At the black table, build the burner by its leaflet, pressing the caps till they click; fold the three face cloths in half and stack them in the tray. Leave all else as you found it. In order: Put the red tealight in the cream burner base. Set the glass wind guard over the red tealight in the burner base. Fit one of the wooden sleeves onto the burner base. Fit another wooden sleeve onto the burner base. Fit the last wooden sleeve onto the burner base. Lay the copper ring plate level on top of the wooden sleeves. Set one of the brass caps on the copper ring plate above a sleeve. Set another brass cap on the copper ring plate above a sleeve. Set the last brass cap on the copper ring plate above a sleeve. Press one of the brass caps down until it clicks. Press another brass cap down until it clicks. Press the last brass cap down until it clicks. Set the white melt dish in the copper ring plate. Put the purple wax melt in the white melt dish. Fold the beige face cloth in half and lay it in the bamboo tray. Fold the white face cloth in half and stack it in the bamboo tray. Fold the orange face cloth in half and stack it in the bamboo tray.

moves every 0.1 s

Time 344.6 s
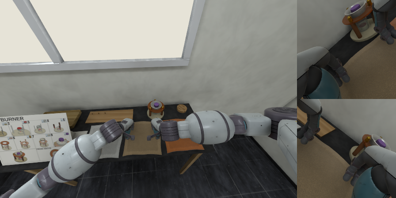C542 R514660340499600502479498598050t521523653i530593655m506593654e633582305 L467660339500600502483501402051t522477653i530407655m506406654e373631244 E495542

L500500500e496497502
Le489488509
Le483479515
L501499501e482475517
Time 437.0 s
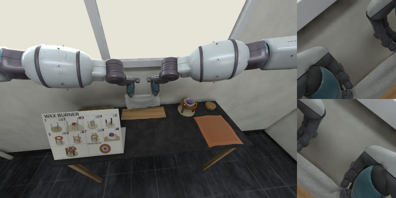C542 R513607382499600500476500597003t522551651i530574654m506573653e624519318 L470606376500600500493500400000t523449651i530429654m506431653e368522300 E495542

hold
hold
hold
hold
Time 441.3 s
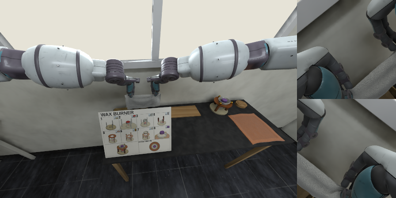C542 R513606382500600500476500597003t522551651i530574654m506573653e626519318 L471606376500600500493500400000t523449651i530429654m506431653e370522300 E495542

B502532500
B501530500
B501528499
B501526499
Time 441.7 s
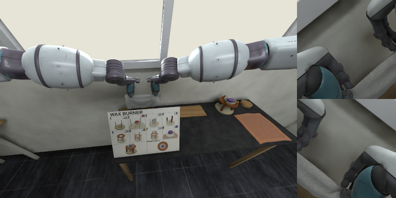C542 R513607382500600500476500597003t522551651i530574654m506573653e626519318 L471607376500600500493500400000t523449651i530429654m506431653e370522300 E495542

B501523500
B501520500
B501517500
B501515500
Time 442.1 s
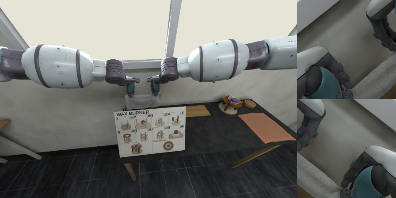C542 R513607382500600500476500597003t522551651i530574654m506573653e625519318 L471607376500600500493500400000t523449651i530429654m506431653e369522300 E495542

B500512500
B500508500
B500505500
hold
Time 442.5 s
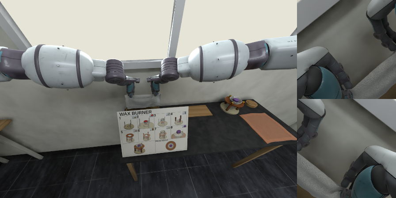C542 R513606382500600500476500597003t522551651i530574654m506573653e625519318 L471606376500600500493500400000t523449651i530429654m506431653e369522300 E495542

hold
hold
hold
hold
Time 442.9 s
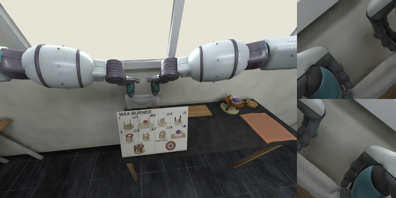C542 R513607382499600500476500597003t522551651i530574654m506573653e624519318 L470607376500600500493500400000t523449651i530429654m506431653e368522300 E495542

hold
hold
hold
hold
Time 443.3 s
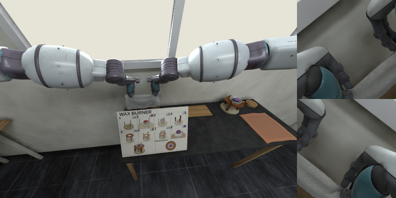C542 R513607382499600500476500597003t522551651i530574654m506573653e624519318 L470606376500600500493500400000t523449651i530429654m506431653e368522300 E495542

hold
L500500500
hold
hold
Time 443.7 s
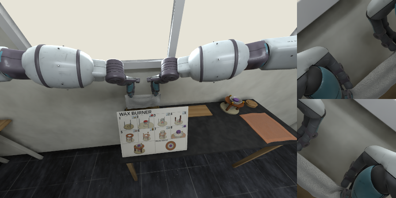C542 R513607382499600500476500597003t522551651i530574654m506573653e624519318 L471606376500600500493500400000t523449651i530429654m506431653e368522300 E495542

hold
hold
hold
R500504499499500500500 L500504499499500500500
R499509498497500500500 L500509497497500500500
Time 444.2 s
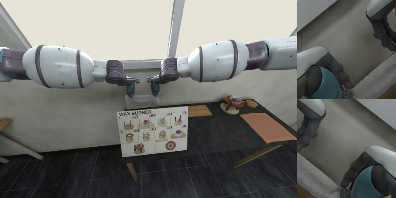C542 R513608381499600499476501597003t522551651i530574654m506573653e624519318 L471608376500600499493499400000t523449651i530429654m506431653e368523301 E495542

R499514497495500499500 L499514496495500499500
R499517496495499499500 L499517496494500499500
R499519496494499499500 L499519495494499499500
R499519496494500499500e494504505 L500519495494500500500t501481493e503505504
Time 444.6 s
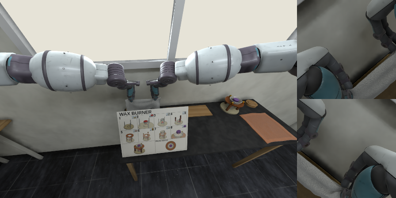C542 R513615379501600490475510596003t522550651i530574654m506573653e622522320 L470615373501600490494490401000t523450651i530429654m506431653e369526301 E495542

R499519496494500499500e494504505 L500519495495500500500e504505504
R499519496495500500500e495506505 L501520496495500499500i499515495e503507504
R500520497495500500500 L500521496495500499500m500505498
R500520497495500499500i500486495 L500519497495500500500
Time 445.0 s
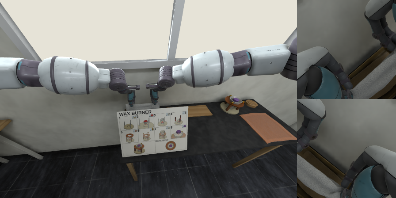C542 R512624377502598482475518595002t522550651i530573654m506573653e620525322 L470624371502598483493483402000t522450652i530429654m506431653e370529303 E495542

R500519498495500499500 L500519498495500500500t502480492i499516494
R500520498496500500500 L500520498495500499500
R500517498496500500500 L500518499496500499500
R500514498497500500500e495504503 L500514499497500500500e504504504
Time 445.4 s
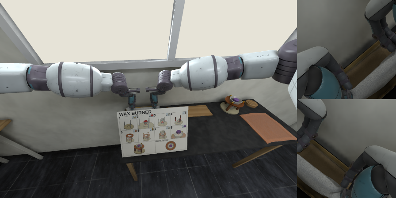C542 R512632376502597476476524594002t523550651i530573654m506573653e618529324 L471632370502597476493476403000t522450652i529430654m506431653e371533305 E495542

R500510500498500500500 L500510499
R501506500 L500506499499500500500
R501504499499500500500 L500504499
hold
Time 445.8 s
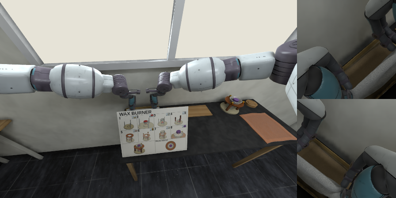C542 R513634376502597474476526594002t523550651i530573654m506573653e617530325 L471634370502597474493475404000t522450652i529430654m506431653e372534306 E495542

hold
hold
hold
hold
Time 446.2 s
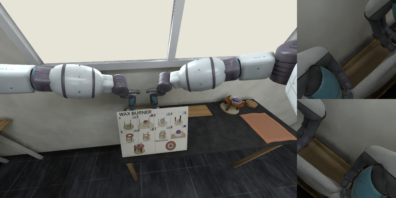C542 R513634376502597474476526594002t523550651i530573654m506573653e617530325 L471634370502597474493475404000t522450652i529430654m506431653e372534306 E495542

hold
hold
hold
hold
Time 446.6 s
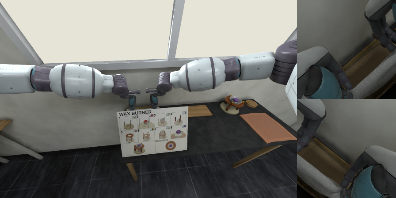C542 R513634376502597474476526594002t523550651i530573654m506573653e617530325 L471634370502597474493475404000t522450652i529430654m506431653e372534306 E495542

hold
hold
hold
hold
